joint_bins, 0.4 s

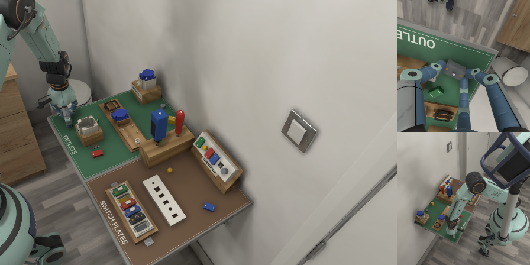R joints -51 39 111 -14 25 -20, 271 364 826, 0 0 -100, 12 99 0, 28, tips 0 -46 147, 8 6 147, -8 6 147. Torso joints 285. Base. Camera 164 -578 1776, 42 53 -74, 86 -49 14

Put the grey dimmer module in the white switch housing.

128 120 130 131 134 125 23 128 128 128 128 128 128 128 128 128 128 128 128 128
